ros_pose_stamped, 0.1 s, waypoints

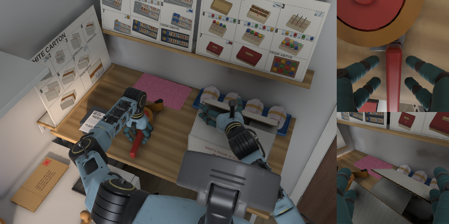R 580 151 1144, 78 55 -31, 58 -82 0, 112, tips 19 -66 131, 19 66 131, -19 66 131, -19 -67 131. L 521 454 901, 0 0 -100, 19 -98 0, 36, tips 19 26 131, 19 -27 131, -19 -27 131, -19 26 131. Base. Camera -211 -37 1993, 61 30 -74, 43 -90 -1
right_pose: {position: {x: 0.5804, y: 0.1513, z: 1.1444}, orientation: {x: -0.770, y: -0.246, z: -0.561, w: 0.178}}
right_gripper: {position: 0.1117}
right_thumb: {thumb_x: 0.0189, thumb_y: -0.0665, thumb_z: 0.1307}
right_index: {index_x: 0.0186, index_y: 0.0659, index_z: 0.1312}
right_middle: {middle_x: -0.0186, middle_y: 0.0657, middle_z: 0.1312}
right_ring: {ring_x: -0.0186, ring_y: -0.0667, ring_z: 0.1309}
left_pose: {position: {x: 0.5209, y: 0.4539, z: 0.9006}, orientation: {x: -0.995, y: -0.095, z: 0.002, w: 0.001}}
left_gripper: {position: 0.0363}
left_thumb: {thumb_x: 0.0187, thumb_y: 0.0257, thumb_z: 0.1308}
left_index: {index_x: 0.0186, index_y: -0.0268, index_z: 0.1308}
left_middle: {middle_x: -0.0186, middle_y: -0.0267, middle_z: 0.1311}
left_ring: {ring_x: -0.0186, ring_y: 0.0264, ring_z: 0.1314}
base: {forward: 0.0000, left: 0.0000, turn_left: 0.000}

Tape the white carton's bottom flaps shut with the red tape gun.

right_pose: {position: {x: 0.5789, y: 0.1502, z: 1.0929}, orientation: {x: -0.737, y: -0.221, z: -0.612, w: 0.183}}
right_thumb: {thumb_x: 0.0189, thumb_y: -0.0657, thumb_z: 0.1310}
right_middle: {middle_x: -0.0186, middle_y: 0.0669, middle_z: 0.1312}
right_ring: {ring_x: -0.0186, ring_y: -0.0659, ring_z: 0.1315}
left_pose: {position: {x: 0.5217, y: 0.4538, z: 0.8922}, orientation: {x: -0.995, y: -0.099, z: 0.002, w: 0.001}}
left_gripper: {position: 0.0192}
left_thumb: {thumb_x: 0.0187, thumb_y: 0.0167, thumb_z: 0.1308}
left_index: {index_x: 0.0186, index_y: -0.0178, index_z: 0.1308}
left_middle: {middle_x: -0.0186, middle_y: -0.0160, middle_z: 0.1311}
left_ring: {ring_x: -0.0186, ring_y: 0.0135, ring_z: 0.1314}
base: {forward: 0.0002, left: 0.0001, turn_left: 0.000}
